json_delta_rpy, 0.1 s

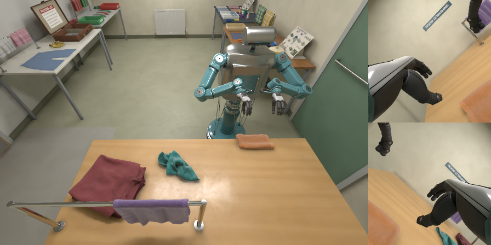R 524 -100 1029, 61 4 -79, 79 5 61, 60, tips 15 9 125, 22 84 126, 4 84 125. L 525 101 1030, 61 -3 -79, -79 5 -61, 59, tips 15 -10 124, 21 -84 125, 4 -84 125. Base. Camera 1347 -516 1793, -70 0 -72, 1 100 -1

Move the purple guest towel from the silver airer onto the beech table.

{"right": {"position": {"x": 9.0, "y": -0.2, "z": 15.9}, "rotation": {"roll": 0.0, "pitch": 1.3, "yaw": -0.4}, "middle": {"middle_x": 0.0, "middle_y": 1.0, "middle_z": 0.0}}, "left": {"position": {"x": 8.9, "y": 1.0, "z": 16.0}, "rotation": {"roll": 0.1, "pitch": 1.3, "yaw": 0.2}, "grip": 0.63}}
